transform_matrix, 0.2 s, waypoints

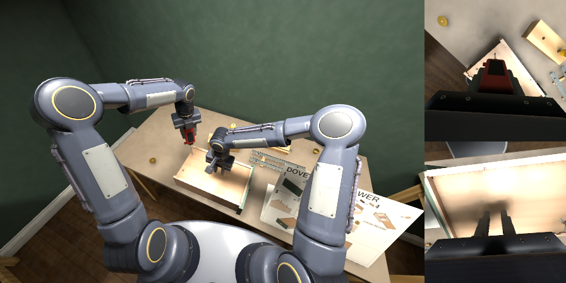R 395 41 940, 0 0 -100, 25 97 0, 22. L 495 197 1051, 0 0 -100, 51 -86 0, 42. Base. Camera 47 14 1583, 62 11 -78, 17 -99 0
right matrix: -0.967 0.254 -0.004 0.395 0.254 0.967 -0.002 0.041 0.003 -0.003 -1.000 0.940; gripper: 0.022
left matrix: 0.859 0.513 0.003 0.495 0.513 -0.859 0.005 0.197 0.005 -0.002 -1.000 1.051; gripper: 0.042
base: 0.000 0.000 0.000

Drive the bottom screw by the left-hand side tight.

right matrix: -0.967 0.254 -0.004 0.395 0.254 0.967 -0.003 0.041 0.003 -0.003 -1.000 0.940
left matrix: 0.859 0.511 -0.005 0.494 0.511 -0.859 -0.002 0.197 -0.006 -0.001 -1.000 1.044; gripper: 0.032
